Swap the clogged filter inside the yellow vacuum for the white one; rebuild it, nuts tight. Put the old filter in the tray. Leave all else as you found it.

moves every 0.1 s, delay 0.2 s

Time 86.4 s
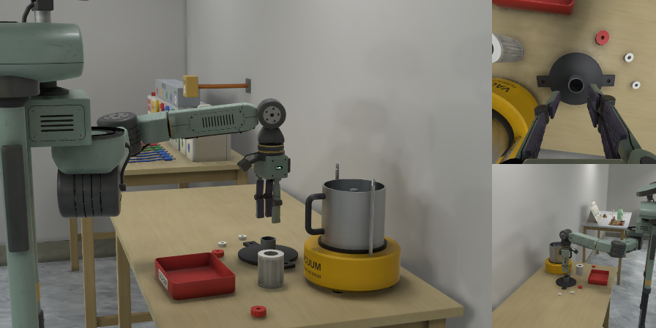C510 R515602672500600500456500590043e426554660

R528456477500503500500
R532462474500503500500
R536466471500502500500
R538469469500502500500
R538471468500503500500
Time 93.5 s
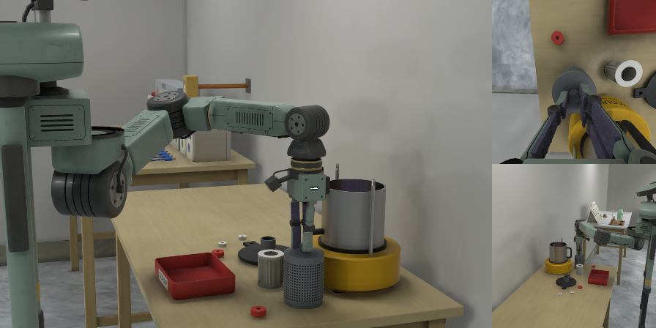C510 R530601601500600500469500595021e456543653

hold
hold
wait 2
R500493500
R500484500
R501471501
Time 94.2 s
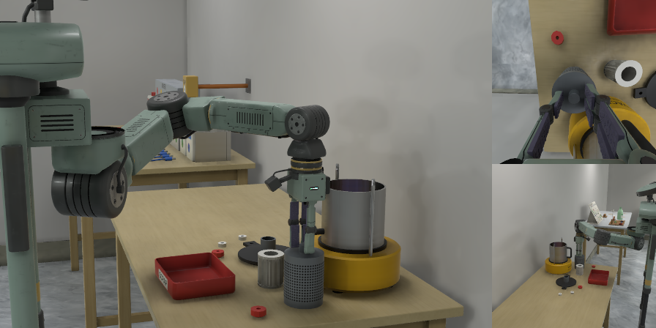C510 R530601601500600500469500595037e456543653

R502461503500500500507
R507453507
R512451513
R520455522
R526463530
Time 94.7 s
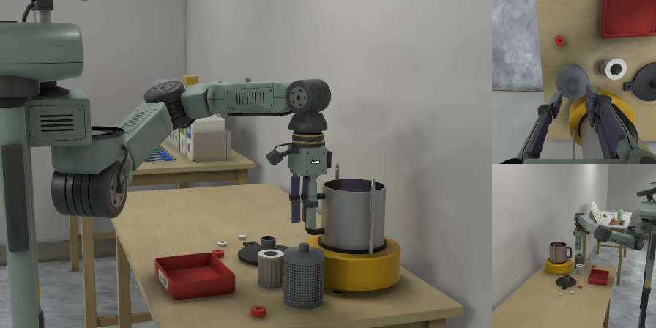C510 R531586603500600500469500595043e456536651

R531474536
R534483539
R537491542e521499489
R537496541
R532501537
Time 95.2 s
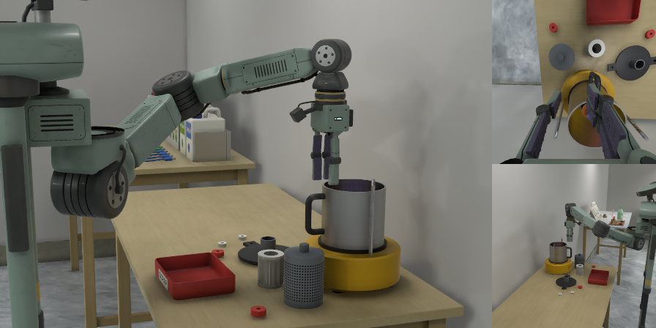C510 R545568618500600499470501595044e463532647

R526506530
R516511519
R508514509
R503511503
hold
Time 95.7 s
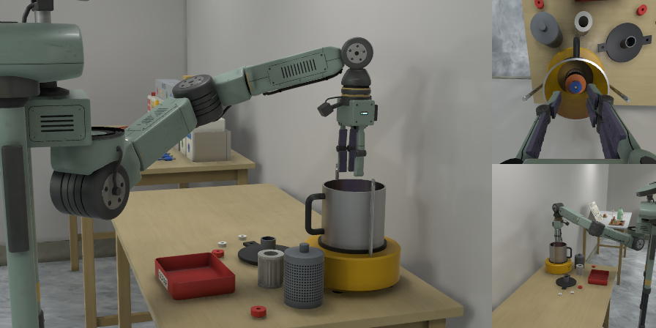C510 R559569635499600499469501595044e473534642

hold
hold
R500505500
R500511500
R500521500
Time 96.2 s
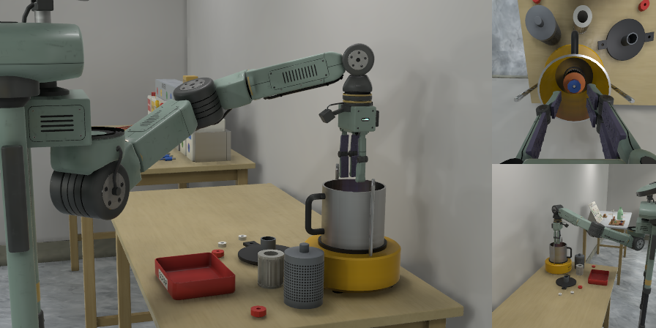C510 R560571635500600500469500595044e473535642

R500526500
R500526500
R499520500
R500514500
R500510500
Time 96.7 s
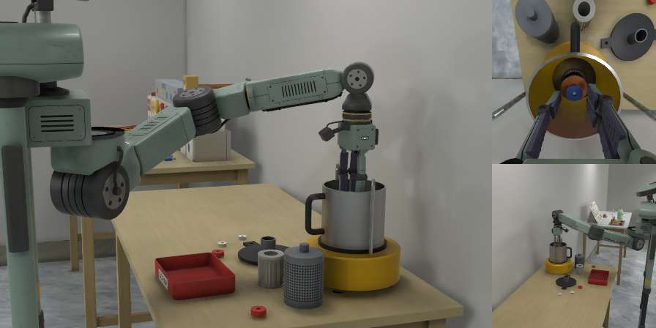C510 R560582635500600500469500595044e472539645

R500506500
hold
R500500500
R500500500500500500460
R500500500500500500460
R500500500500500500460
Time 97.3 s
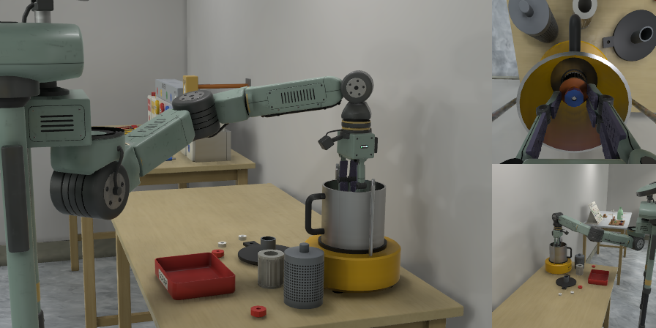C510 R560586635500600500469500595044e472542646

R500500500500500500461
hold
hold
hold
hold
